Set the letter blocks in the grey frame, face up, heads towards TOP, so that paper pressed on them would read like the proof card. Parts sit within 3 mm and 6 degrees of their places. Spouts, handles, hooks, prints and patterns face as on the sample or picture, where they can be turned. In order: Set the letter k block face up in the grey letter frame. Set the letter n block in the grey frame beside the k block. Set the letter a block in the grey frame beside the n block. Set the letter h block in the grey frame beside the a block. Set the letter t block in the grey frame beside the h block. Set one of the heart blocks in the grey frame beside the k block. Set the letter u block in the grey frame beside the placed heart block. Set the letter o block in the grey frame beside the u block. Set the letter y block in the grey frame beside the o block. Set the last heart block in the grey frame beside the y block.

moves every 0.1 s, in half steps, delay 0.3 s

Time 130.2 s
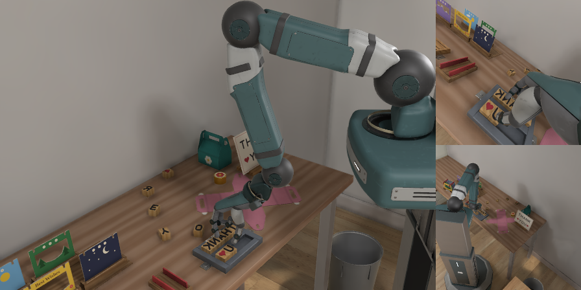C526 R498684492488598482416499554022t514521624i515573626m507543570e512549493

R449500585515492490500
R462502564509494492500
R480508538507496496500
R493514516
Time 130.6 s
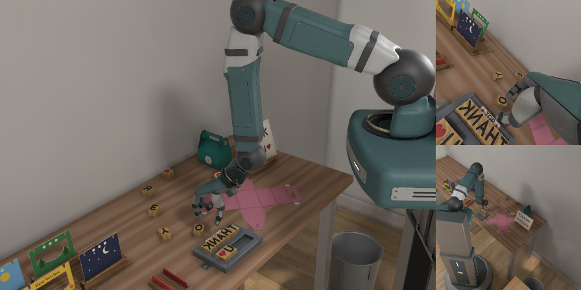C526 R486684512496600494413499549023t515521624i515573626m507544574e517544502

R500512506
R500506503500500500500
hold
hold
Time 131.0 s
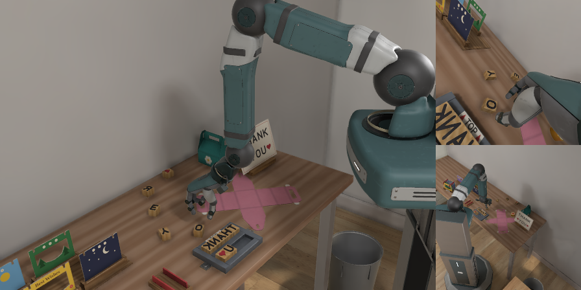C526 R482686518499600498412500547023t515521624i515573626m507544574e518545505

hold
R499504496500498500500
R497510490500496500500
R491518484502494499500
R490524479502492499500t500501500i500498500
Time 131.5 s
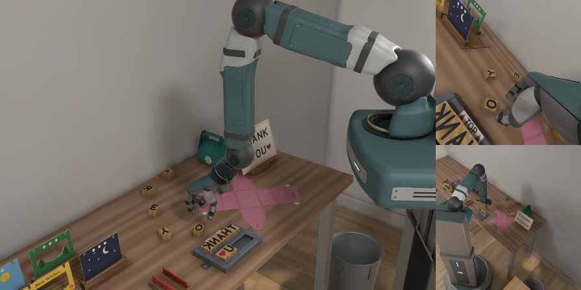C526 R482686519499600498412500547023t515521624i515573626m507544574e518546506

R493526482502492499500t500504500i500495499m500500499
R495526488i500495500m499500500
R496520493t500510500i500496500
R497514497t500503500i500496500m500500501
